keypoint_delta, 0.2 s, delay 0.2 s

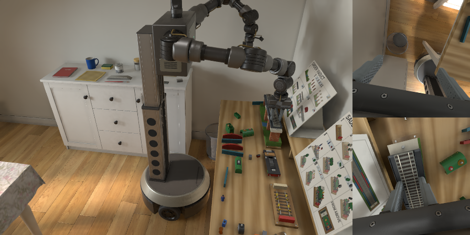R 522 773 1166, 0 100 0, -98 0 18, 32. L 500 656 1800, 0 100 0, -19 0 -98, 110. Base. Camera 1716, -2 54 84, 100 3 0

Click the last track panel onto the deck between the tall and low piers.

R500511499469501506531501494 L500500500
